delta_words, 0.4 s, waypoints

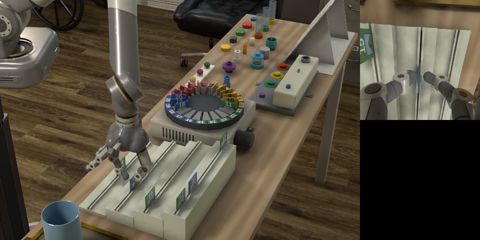R -142 998 1279, 0 100 0, -90 0 43, 12, tips 0 -19 175, 30 119 162, 0 16 178, -30 124 157. Base. Camera 1104, 0 54 84, 100 0 0

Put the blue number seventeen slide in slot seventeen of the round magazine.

R right 1 down 10 close 10t500505500i500506494m500493500r500500500 B500500500
